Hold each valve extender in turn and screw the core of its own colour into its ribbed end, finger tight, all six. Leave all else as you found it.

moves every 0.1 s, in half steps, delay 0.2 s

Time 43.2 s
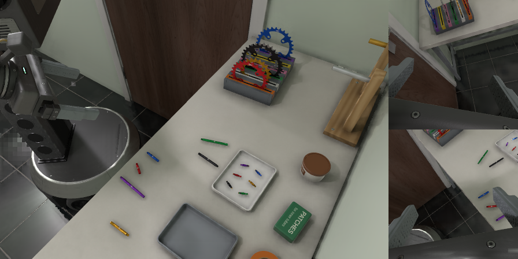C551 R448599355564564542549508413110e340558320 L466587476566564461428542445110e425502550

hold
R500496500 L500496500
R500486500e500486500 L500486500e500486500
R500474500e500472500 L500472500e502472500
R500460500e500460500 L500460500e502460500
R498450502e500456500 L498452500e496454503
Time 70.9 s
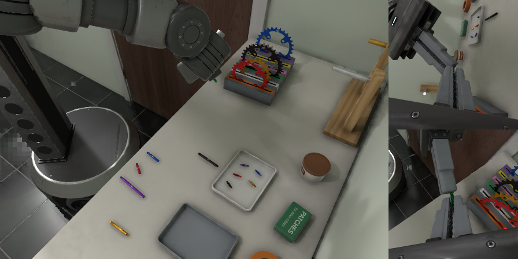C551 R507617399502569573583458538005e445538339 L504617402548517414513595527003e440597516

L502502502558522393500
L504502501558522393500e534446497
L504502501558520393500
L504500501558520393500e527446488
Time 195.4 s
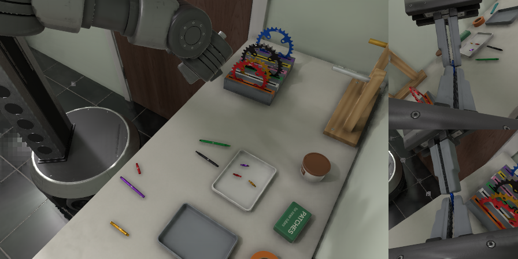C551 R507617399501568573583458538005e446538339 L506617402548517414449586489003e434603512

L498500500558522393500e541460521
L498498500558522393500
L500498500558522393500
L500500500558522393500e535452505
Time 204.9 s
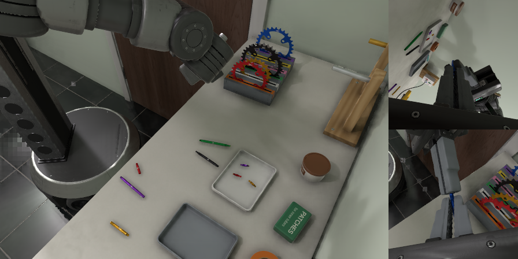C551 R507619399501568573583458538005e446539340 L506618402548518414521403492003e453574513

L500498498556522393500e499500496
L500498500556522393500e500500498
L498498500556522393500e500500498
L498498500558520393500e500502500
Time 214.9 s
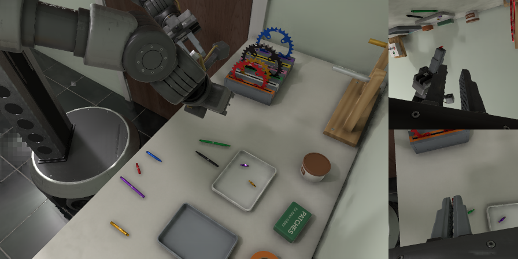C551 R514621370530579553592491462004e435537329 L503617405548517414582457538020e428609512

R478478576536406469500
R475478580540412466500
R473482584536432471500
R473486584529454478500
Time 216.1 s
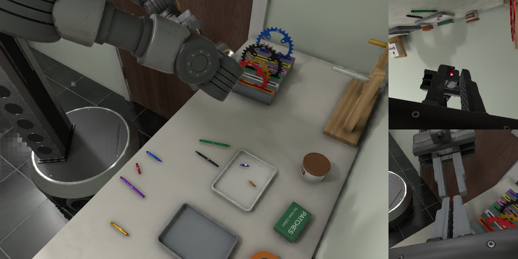C551 R504615401485549586583458538004e449544343 L504617405548517414582457538020e428609512

L506502485e515486494
L507502489e514488496
L503502494
hold
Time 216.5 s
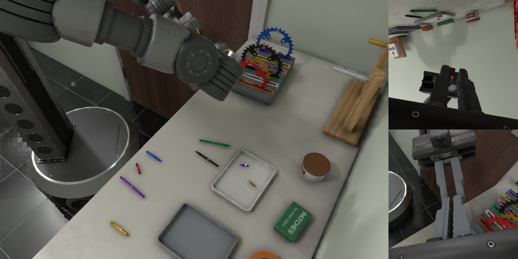C551 R504615401485549586583458538004e449544343 L505618403548517414582457538013e430606510

hold
L500500500500500500487
hold
hold
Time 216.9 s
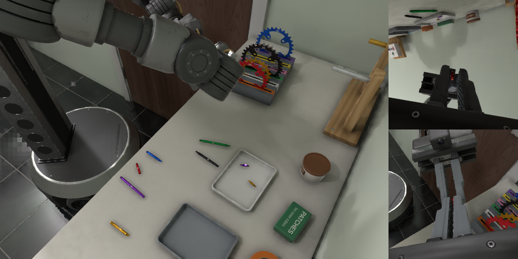C551 R504615401485549586583458538004e449544343 L505618402548517414582457538013e430606510

hold
hold
hold
R500498502500500500510
R500498502500500500509
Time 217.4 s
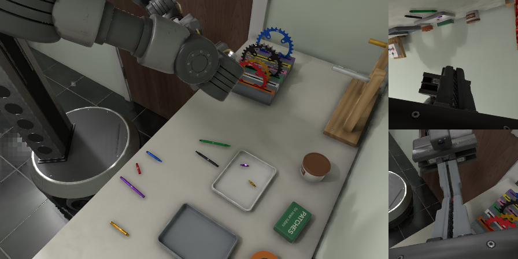C551 R504615401485549586583458538004e449544343 L505618402548517414582458538003e430606510

hold
R500500500
R498498486
R495492460
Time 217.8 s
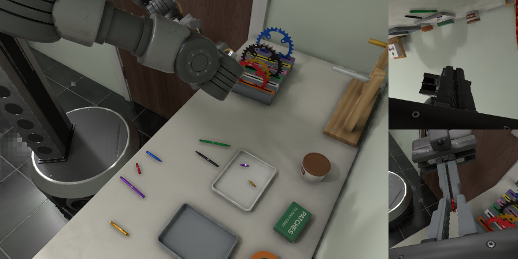C551 R504615401485549586583458538013e449544343 L505618402548517414582457538003e430606510

R485492437491510511500
R471500423474526534500
R464508426459544552511 L498498498489496520500e502498500
R463514436450560561500 L498494500469490555500e500498500
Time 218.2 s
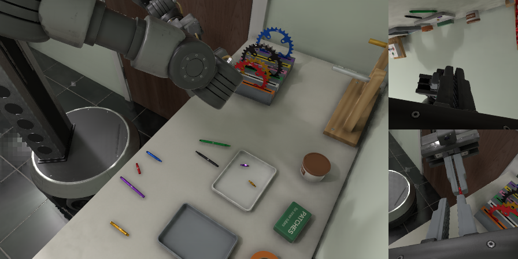C551 R502614392486552584587465535013e447542341 L505618402548517414582458538003e430606510

R462516447446572564500e459474465 L498494500455484583500e500498500
R463518451448578560500e459494465 L498494498447482598500e500500500
R461518451447582556500e459496467 L500496498444480605500e500500498
R466518456450586547500e466492474 L500496498443480603500e500500500
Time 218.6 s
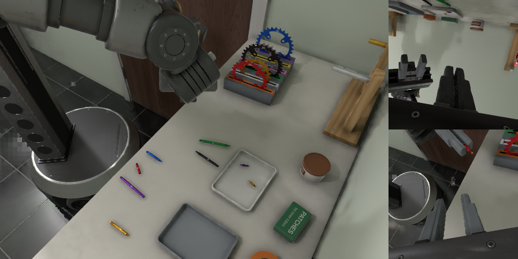C551 R494617378494577563598517488024e437533332 L505617402548517414585516551003e430606510

R466518460453590539500e469492478 L500498500443478603500e500500500
R467520462454596531500e476494483 L500498502444478605500e502498502
R467520464455600524500 L498498502444480605500e500500502
R467522464458602516500 L498498500444480605500e502498502
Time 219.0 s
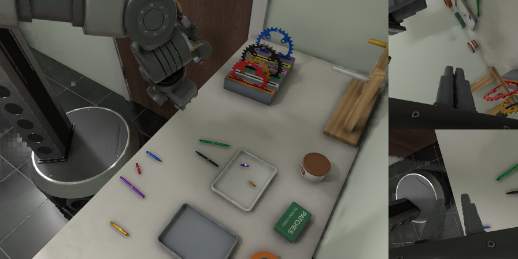C551 R487621370500592538568528432024e432532328 L505616402549517414546578542003e430606509

R469522464461602507500 L500500500443480603500e502500502
R467524462462604499500 L500498500443480603500e500500500
R467526462464606489500 L500498500445480600500e498502498
R465528462465604481500 L500498500452482589500e500498500
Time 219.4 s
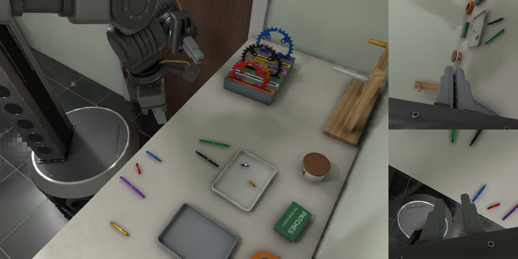C551 R480626361509600501492502400024e430532326 L505616402548518414465594500003e431605510

R462532461468602474500 L500500500465486565500e503498504
R462534461469600466500e547518534 L500500500482492533500
R460542457473590463500e547524536
R462548457479570466500
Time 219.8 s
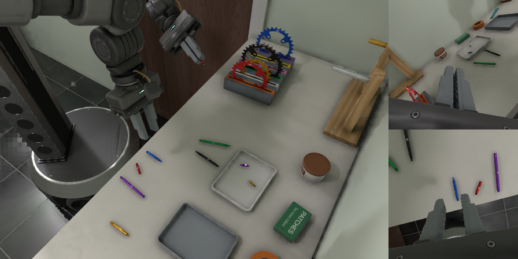C551 R472633353516594469426491433024e436535330 L505616402548518414428564473003e431605510

R466552460487544476500
R476548471492520489500
R485534482
R495516493
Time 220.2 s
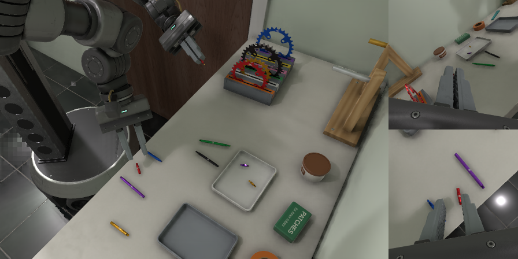C551 R466643345519586453407500463024e440543334 L505616401548518414428564473003e431605510

hold
hold
hold
R502506498500500500489
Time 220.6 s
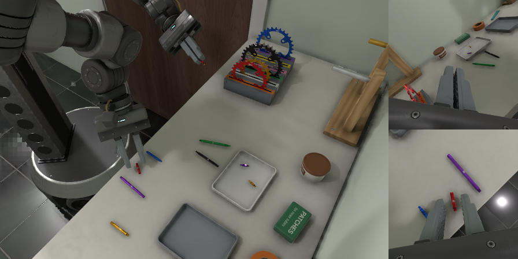C551 R465645344518586453407500463024e439544333 L505616402548518414428564473003e431605510

R503512495
R503514494
R503512494
R503510495
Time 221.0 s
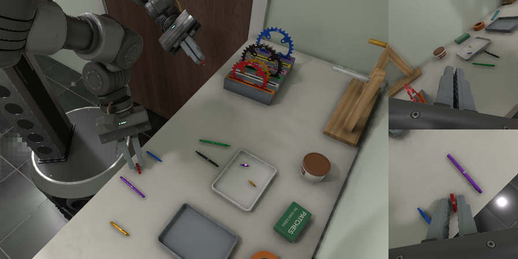C551 R466647343518586453407500464013e439545333 L505616401548518414428564473003e431605510

R502508500
R500506500
hold
hold
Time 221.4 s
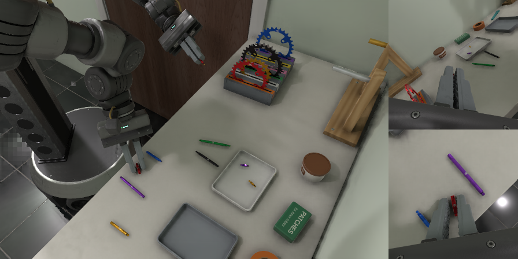C551 R466649342518586453407500464013e439546333 L505616401548518414428564473003e431605510

R500500500500500500487
hold
hold
hold
hold
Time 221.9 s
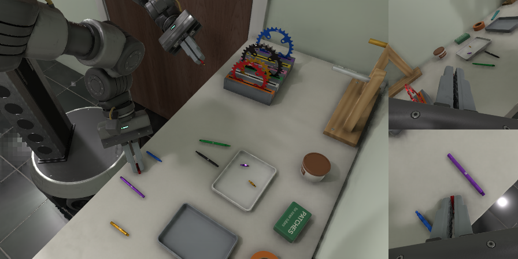C551 R466649342518586453407500463005e439546333 L505616401548518414428564473003e431605510

hold
R507476507
R516450516504504497500
R535436532519524489500
R546438542535548479500
R553446545549570475500
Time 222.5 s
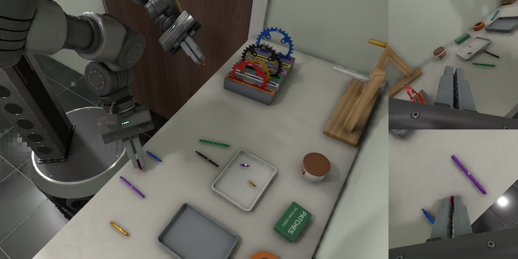C551 R468643344518587455406502466005e439541332 L505616401548518414428564473003e431605510

R550458542555584476500
R548466540560592482500 L500500500
R544470540559594488500
R542474541558592496500
